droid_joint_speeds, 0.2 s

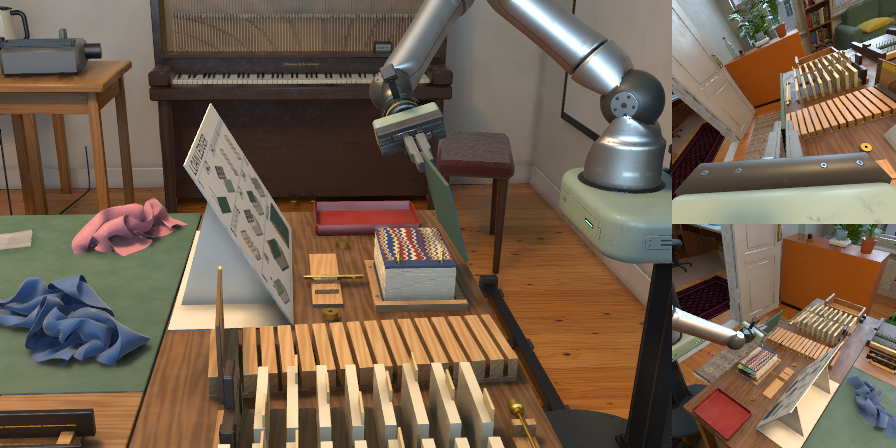R joints 38 51 62 112 43 43 76, 482 268 236, -14 94 -32, 96 4 -28, 4. Torso joints 525. Base. Camera 689 1434 575, -5 -93 -35, -100 6 1

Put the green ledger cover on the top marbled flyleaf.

[0.04, -0.02, -0.36, -0.25, -0.10, 0.71, 0.60, 1.00, 0.000, 0.000, 0.000, 0.00]
